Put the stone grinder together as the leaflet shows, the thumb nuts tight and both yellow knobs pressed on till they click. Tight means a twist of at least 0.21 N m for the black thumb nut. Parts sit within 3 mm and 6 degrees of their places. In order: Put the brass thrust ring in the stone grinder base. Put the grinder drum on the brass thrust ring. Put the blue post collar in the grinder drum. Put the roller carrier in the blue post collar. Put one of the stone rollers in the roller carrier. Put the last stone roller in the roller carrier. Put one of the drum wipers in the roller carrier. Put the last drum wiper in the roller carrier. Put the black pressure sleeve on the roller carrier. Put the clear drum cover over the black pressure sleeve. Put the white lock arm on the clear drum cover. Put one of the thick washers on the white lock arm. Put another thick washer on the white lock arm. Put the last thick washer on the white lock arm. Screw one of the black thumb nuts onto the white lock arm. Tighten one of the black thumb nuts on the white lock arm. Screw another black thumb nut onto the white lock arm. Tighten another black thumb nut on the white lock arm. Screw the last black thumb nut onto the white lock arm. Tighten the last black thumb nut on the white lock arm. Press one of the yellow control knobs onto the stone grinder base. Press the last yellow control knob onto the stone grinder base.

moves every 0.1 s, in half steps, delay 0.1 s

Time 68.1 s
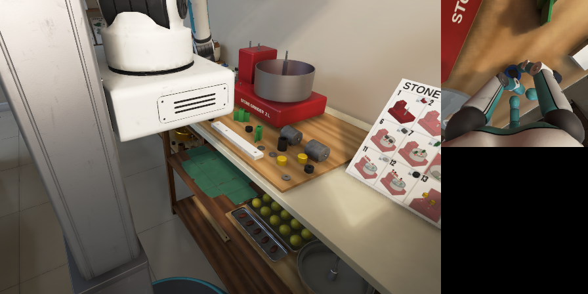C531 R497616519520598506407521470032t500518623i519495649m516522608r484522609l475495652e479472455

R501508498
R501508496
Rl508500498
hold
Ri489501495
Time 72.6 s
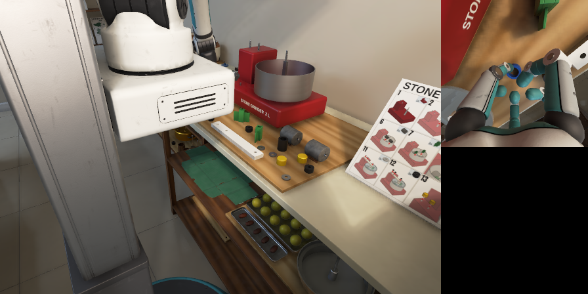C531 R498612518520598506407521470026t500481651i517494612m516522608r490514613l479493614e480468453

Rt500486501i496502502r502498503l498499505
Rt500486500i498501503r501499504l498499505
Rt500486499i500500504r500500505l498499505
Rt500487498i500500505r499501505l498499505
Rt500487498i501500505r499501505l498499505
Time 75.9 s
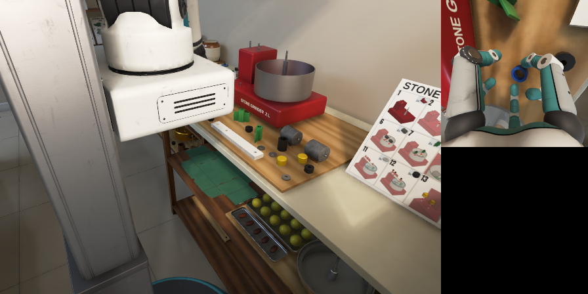C531 R499615520537592513410532529056t500451647i531490647m516522608r481526647l454485646e474472455

R499502498
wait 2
Ri493502501r501499500
Rr505494501
Ri493502501
Ri493503501r504494501
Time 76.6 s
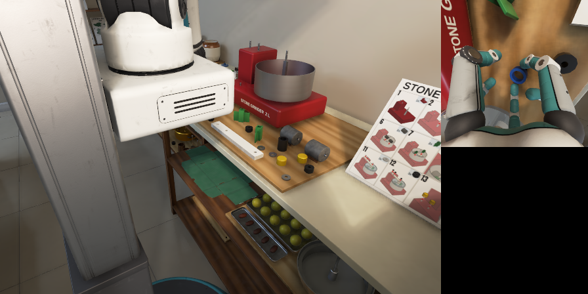C531 R499616520537592513410532529055t500451647i527491648m516522608r482525647l454485646e474473456

Ri493503500r505494500
Ri493503500r505494500
Ri493503500r505495500
Ri493504500r506495500
Ri494505500
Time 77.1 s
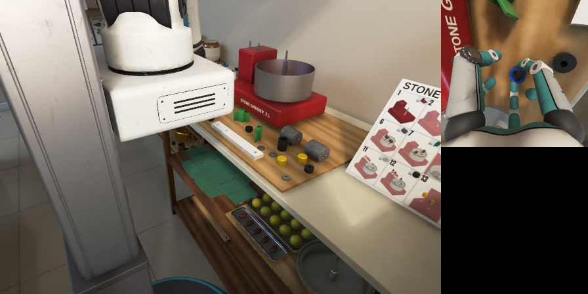C531 R499616520537592513410532529051t500451647i521492650m516522608r485519650l454485646e474473456

Ri492507498r507496500
Rr509496499
Rr510495498
R501500496i491508496
R503482495500504500500
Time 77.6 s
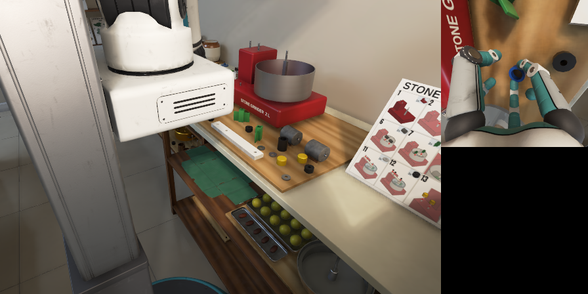C531 R499616520537592513410532529050t500451647i521492653m516522608r486518652l454485646e474473456

R503458497500506500500
R508426498502510499500r508493496
R512406499502516499500i491506497r508491496
R520402498499518498500
R527408499498516499500r508492496
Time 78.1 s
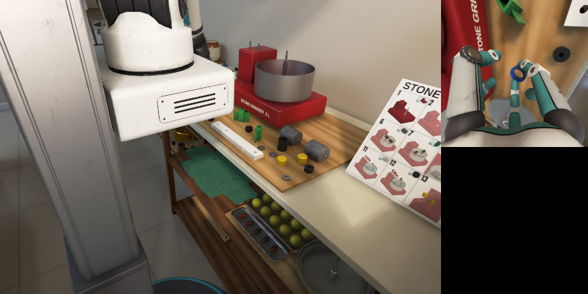C531 R501602520538592511413532537051t500451647i522493653m516522608r487520653l454485646e475463451

R536414502500516500500i491507497r508493497
R544416502500518500500
R556416501499520498500
R565418502499520498500
R569426501499518498500
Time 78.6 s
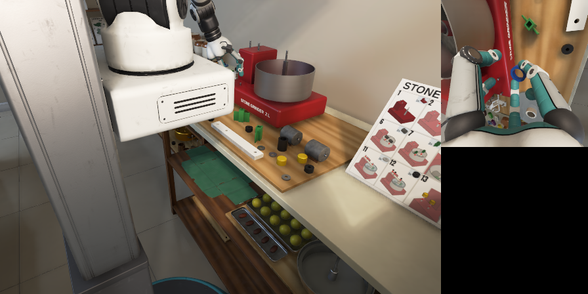C531 R511579521540592504420533550051t500451647i523494654m516522608r487520654l454485646e479451443

R573434502499516498500
R580440502499516498500
R584442503499516498500
R590442504499516498500
R595444504499518498500
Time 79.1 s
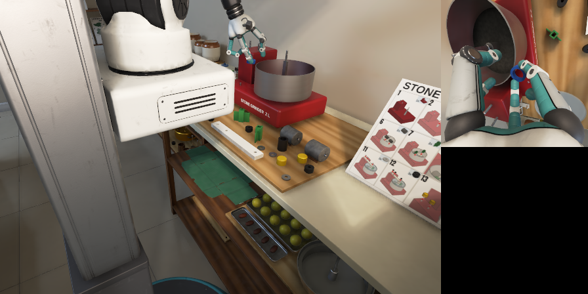C531 R532561522541591497429534562051t500451647i523494654m516522608r487520654l454485646e488448440

R595448504501520498500
R592454503501518498500
R581464500499516498500
R566476500499514498500
R544492500499512498500
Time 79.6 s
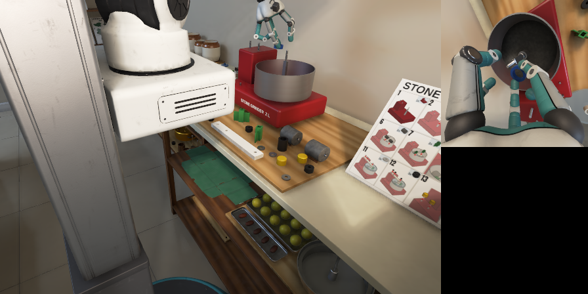C531 R557549524541591491441534573051t500451647i523494654m516522608r487520654l454485646e498453441

R525506499499508498500
hold
R501500498502502499500
R499496496502500499500
hold
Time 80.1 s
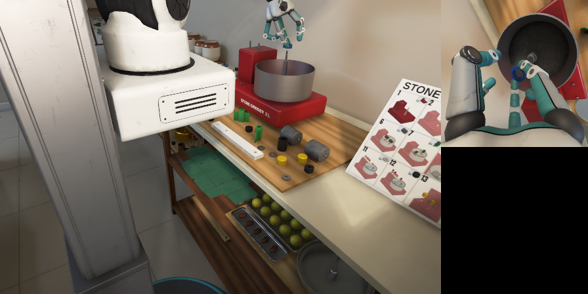C531 R563549524541591488446535577051t500451647i523494654m516522608r487520654l454485646e501458443

hold
hold
hold
R501512496
R501528498
R501542498
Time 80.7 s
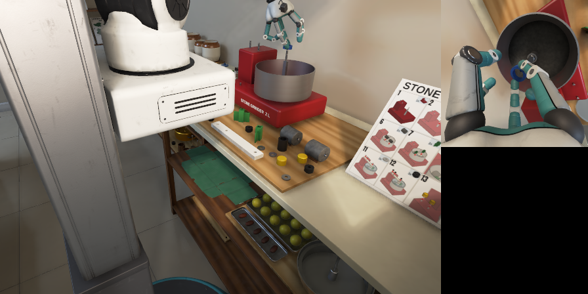C531 R564551524541591488446535576051t500451647i523494654m516522608r487520654l454485646e501458443

R499548496
R499544496
R499538496
R499538496
R499542496
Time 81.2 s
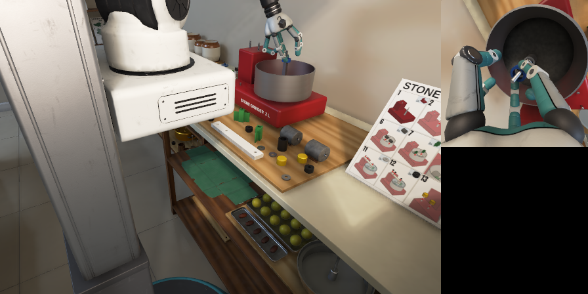C531 R564563524541590488446535576051t500451647i523494654m516522608r487520654l454485646e502463445

R499546496
R499546498
R499538496
R499524496
R499510496
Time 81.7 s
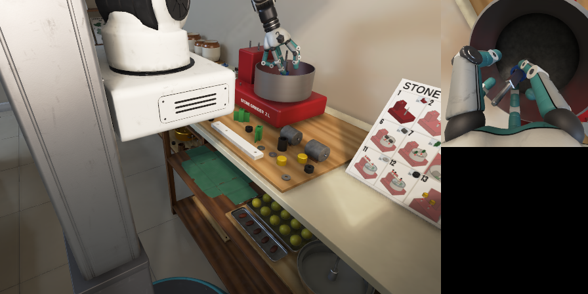C531 R564575524541591488446535576051t500451647i523494654m516522608r487520654l454485646e504470448

hold
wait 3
R499506498
R499516498
R499520498
R499514498
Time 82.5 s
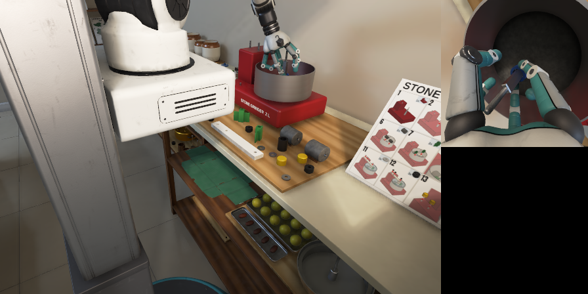C531 R564578524541591488446535576051t500451647i523494654m516522608r487520654l454485646e504472449

R499506496
hold
hold
Ri506496500r494505500
Ri506495500r493504500
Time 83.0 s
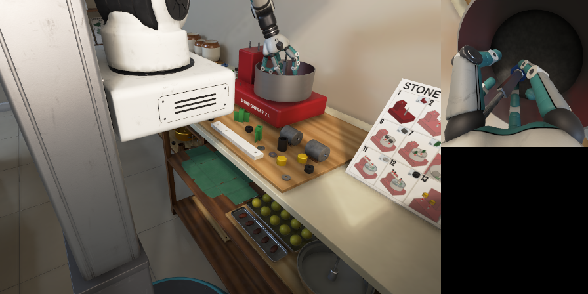C531 R564580524541591488446535576051t500451647i523494654m516522608r487520654l454485646e504473449

Ri506494500r493504500
Ri507496500r495505500
Ri507499499r497507499
Ri508500499r497507499
Ri507499499r497506499
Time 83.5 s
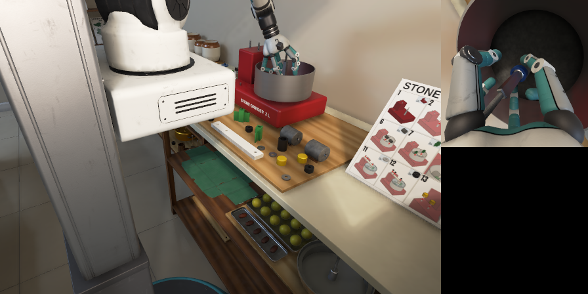C531 R564580524541591488446535576058t500451647i532488653m516522608r479527653l454485646e504473449

Ri504499499r499502498
Ri501500498r501499498
Ri498501498r502497498
Ri497501498r503496497
Ri496501497
R499494498i496501497r503497497
R499478496i496501497
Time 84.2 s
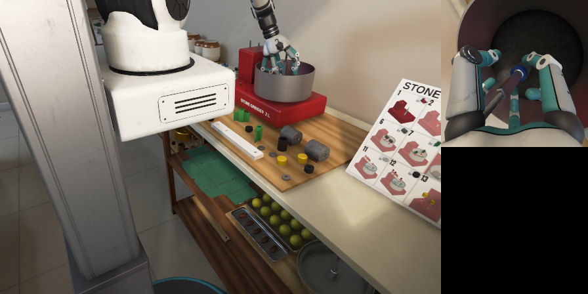C531 R564580524541591488446535576057t500451647i533489650m516522608r480527648l454485646e504473449

R496456495i497501498
R492432492
R484414488
R477406484
R474410480
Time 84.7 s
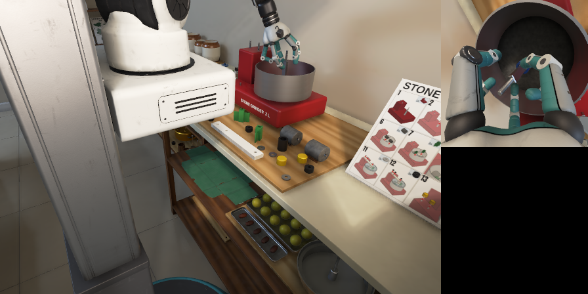C531 R562567523541591488446534577055t500451647i529490647m516522608r482525647l454485646e502464446

R474424480
R477438484
R482456486
R489472491
R496486493
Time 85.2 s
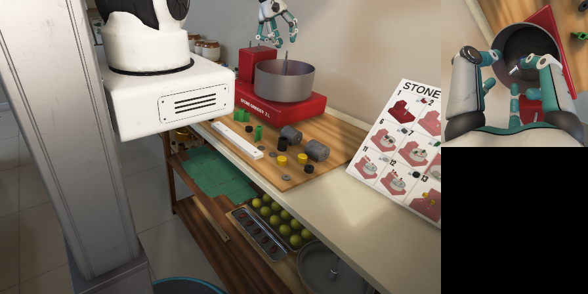C531 R556548520541590488446534576055t500451647i529490647m516522608r482525647l454485646e497451439

R499494496
R499498496
hold
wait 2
B500502500
B500507500
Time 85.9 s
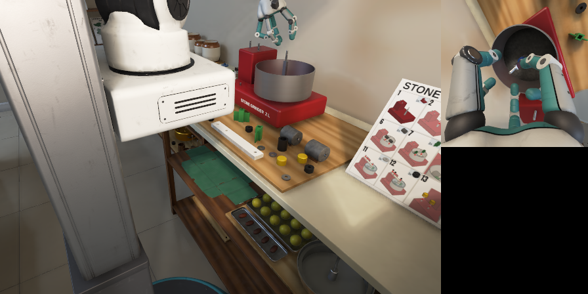C531 R555547519541591488446535576055t500451647i529490647m516522608r482525647l454485646e497450438

B501513500
B501521500
B501528500
B501535500
B502540500
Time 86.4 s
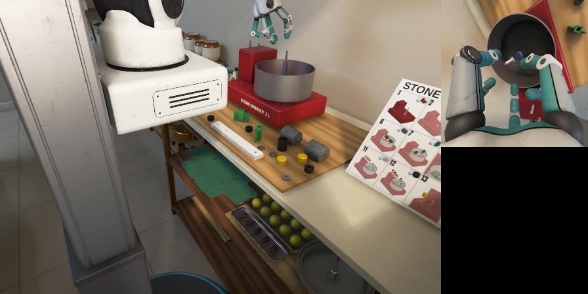C531 R551547526541591488446535576055t500451647i529490647m516522608r482525647l454485646e493450446

B502545500
B502550500
B502554500
B503558500
B503560500
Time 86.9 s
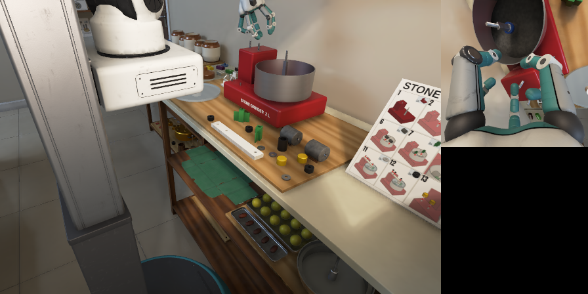C531 R539547548541591488446535576055t500451647i529490647m516522608r482525647l454485646e480450468

B503562500
B502562500
B502562499
B503561499
B503560500
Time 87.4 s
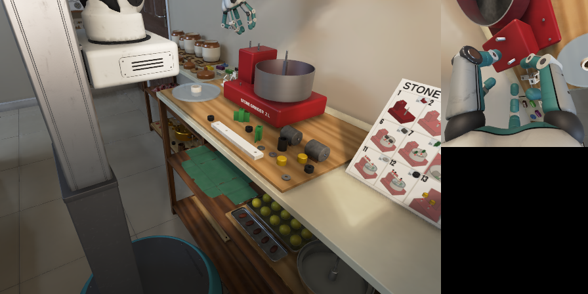C531 R522547577541591488446535576055t500451647i529490647m516522608r482525647l454485646e464450496

B502557500
B502553500
B502549500
B502544500
B502538500
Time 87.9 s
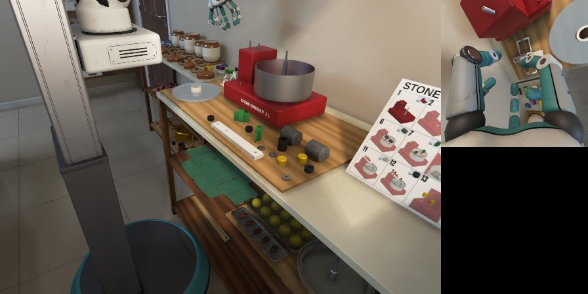C531 R507547603541590488446535576055t500451647i529490647m516522608r482525647l454485646e449450522

B501532500
B501526500
B501519500
B501512500
hold
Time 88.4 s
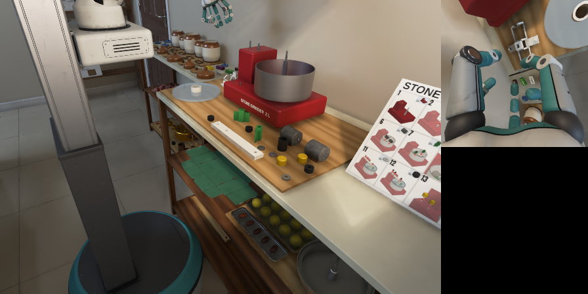C531 R499547617541590488446535577055t500451647i529490647m516522608r482525647l454485646e441450536

hold
hold
hold
hold
hold
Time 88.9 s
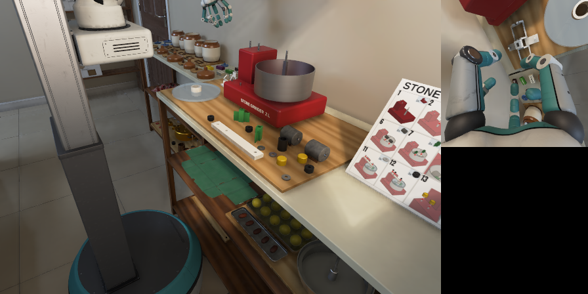C531 R499547618541591488446535577055t500451647i529490647m516522608r482525647l454485646e440450537

hold
hold
Rt500499499
Rt500494502i508498503m502503511r495507503l494498502
Rt500481504i526492506m512516531r484522506l482494504
Rt500471502i538488504m527537537r476533503l469490502
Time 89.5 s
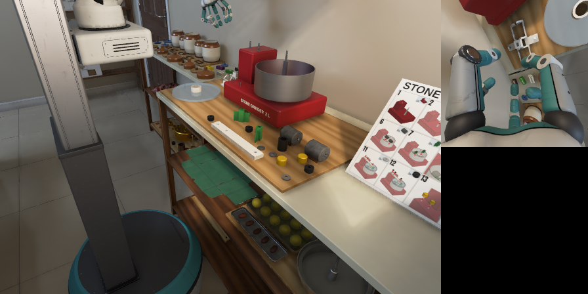C531 R499547618541591488446535577062t500447648i533489648m517523616r480529648l451484647e440450537

Rt500468498i546485497m532545525r471539497l469490499
Ri534489494m523531508r479529494l481494497
Rt500489497r488516495l489496497
Rt500497499m505506498
Rt500498499
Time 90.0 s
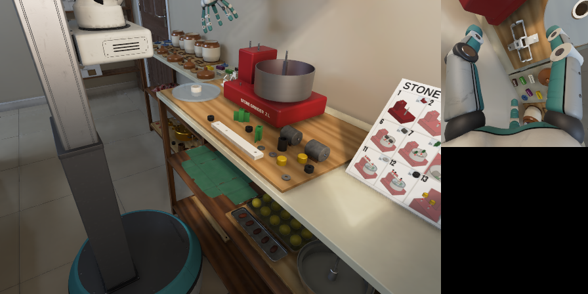C531 R499547618541591488446535577158t500411647i584473647m550569648r448572647l416473647e440450537

hold
R499500496500502500500t500505500i499500500m499499500r501499500l501500500
R505510496501512504500t500510500i495501500m496496500r503496500l505502500
R513522494504526505500t500512500i492503500m494493500r505493500l508503500
R523536492505542509500t500510500i490503500m494492500r506492500l509503500
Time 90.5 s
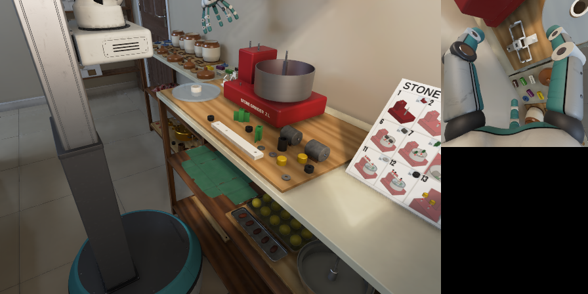C531 R500549618538591486450533580152t500418647i582473647m550569647r450569647l419474647e441451538

R526548490508556512500t500507500i490503500m494492500r506492500l510503500
R528554490510562514500t500505500i490503500m494492500r506492500l510503500
R530556487511564511500t500504500i490503500m494491500r506492500l510503500
R529556486513566511500t500504500i490504500m494491500r506491500l510503500
R530556487515566508500t500505500i490504500m494491500r506491500l510503500
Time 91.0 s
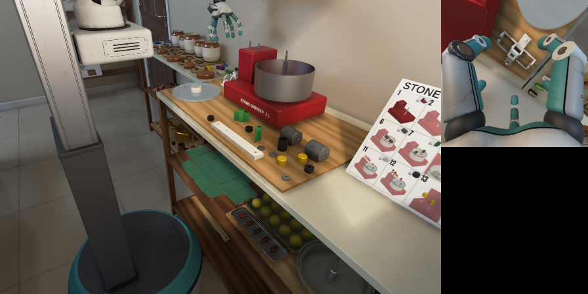C531 R506563616518596478496523597124t500429647i566478647m540556647r459556647l434479647e451466543

R530556487514564506500t500507500i489504500m493491500r506491500l510503500
R529558486516564506500t500508500i489503500m493491500r507491500l510503500
R529558486518566503500t500508500i489503500m493491500r507491500l511504500
R530556487517566501500t500508500i489503500m493491500r507491500l511504500
R527556486516562500500t500508500i489504500m493491500r507491500l511504500
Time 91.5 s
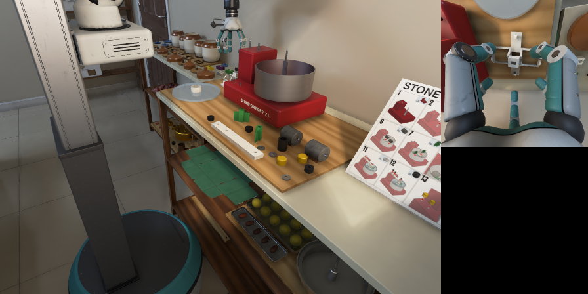C531 R514579613501599486554511584094t500440647i550484647m530542647r469543647l449484647e461477543

R525552487516560498500t500509500i489504500m493490500r507491500l511503500
R521544488513552496500t500509500i489504500m494491500r507490500l511503500
R518534491512542497500t500510500i494502500m497495500r503495500l506502500
R510522493510528497500t500511500i496501500m498497500r503496500l505502500
R507514494505518496500t500511500
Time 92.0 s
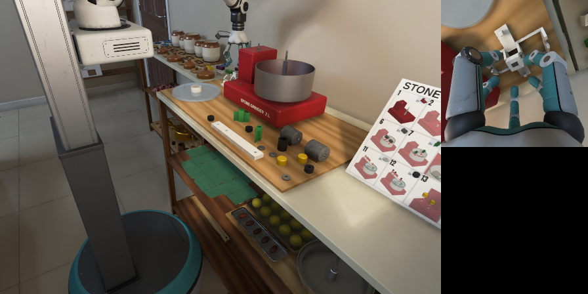C531 R520592612499600498587502550065t500454647i536489647m522531647r477531647l463488647e467481540

R503506495t500504499i493502498m496494498r505493498l508503498
R501500496502502499500t500511496i482506493m489485493r511484493l518506493
Rt500501500i499500500m500499500r500500499l501500500
R499496496500500500500t500501501i506498502m504505502r496505502l494498502
Rm506508503
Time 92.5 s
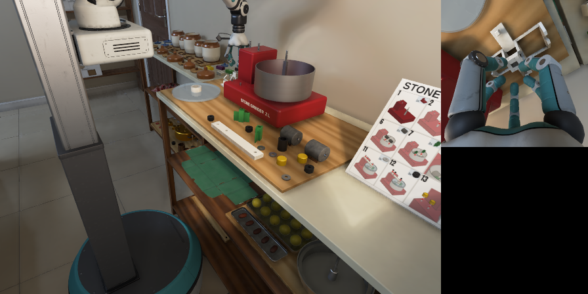C531 R521594611500600500589500545045t500465646i527491645m517523645r483523644l473491645e467481540

hold
R499498498r499502500
hold
hold
R498518499500504500500
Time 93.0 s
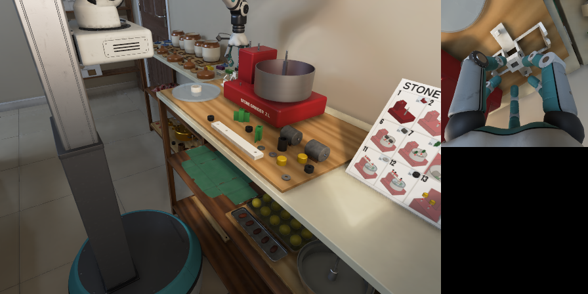C531 R521594611500600500589500545055t500464647i534489647m521529646r479529646l466489647e467481540

R498538499500508500500
R498548499500508500500
R499542498
R499532496
R499520496
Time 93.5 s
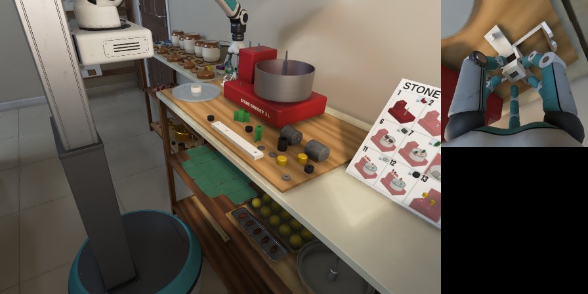C531 R521604612500600499591500540056t500464647i534489647m521529646r479529646l466489647e468488541

R499508496
R499502496
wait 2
Rt500504500i497501500m498498500r502498500l504501500
Rt500507500i493502500m496495500r504495500l507502500
Rt500510500i490503500m494492500r505492500l510503500
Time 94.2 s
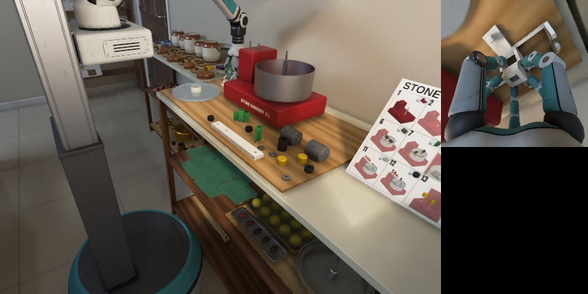C531 R521606612500600500591500541054t500465647i533489647m521529646r479529646l467489647e468490542

Rt500510500i489504500m493491500r506491500l511504500
Rt500508500i490503500m493491500r507490500l506502500
Rt500505500i499500500m501501500r503496500l501500500
Rt500505497i491503495m496493496r504494496l510503495
Rt500514492i478507487m488482488r511483488l523508487
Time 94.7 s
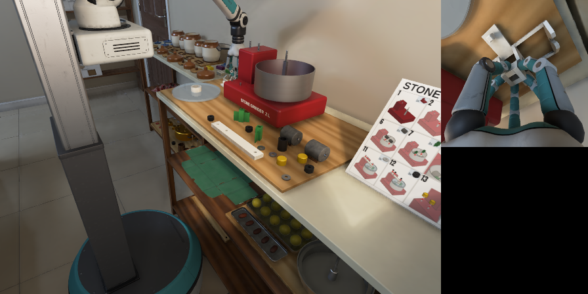C531 R521606612500600500591500541034t500476648i524492648m515521648r485521648l475492648e468490542

R499498498t500522486i467511478m481472479r518474479l533511478
Rt500524485i466511476m481472478r518472478l535511476
Rm484472479r515473480
Rm486472480r513473481l534510476
Ri466510476m488472480r512473481
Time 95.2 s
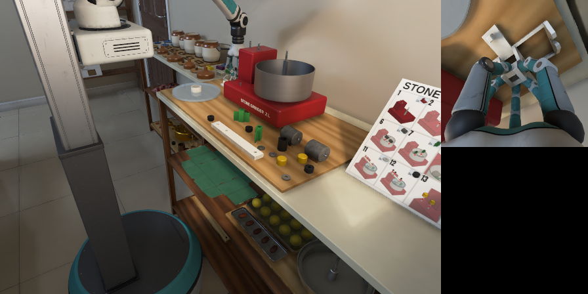C531 R521606612500600500591500541028t500478646i523493646m510519645r490519645l477493646e468491542

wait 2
R499474496m489471480r511472481l534509476
R499448496
R499420498t500524485m490471481r510472481
R499402498
R499388498
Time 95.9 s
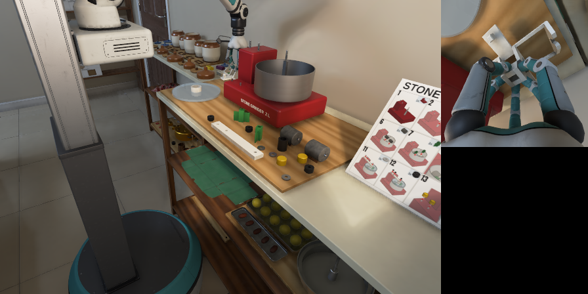C531 R521594612500600500591500541028t500478646i523493646m510519645r489519645l478493646e467483540

R499386496m491471481r509472481l534510475
R499388496
R501388496m492471481r508472482
R502390491
R504392486i465510475m493471482r507472482
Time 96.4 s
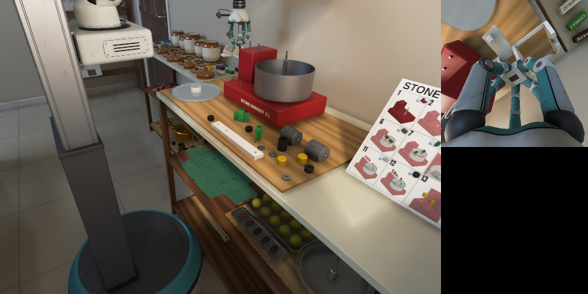C531 R521564612500600500591500541028t500478646i523493646m510519645r489519645l478493646e464466536

R507400479
R509408474501498502500
R514422469m494471482r506471483
R517432464500498500500
R519444457
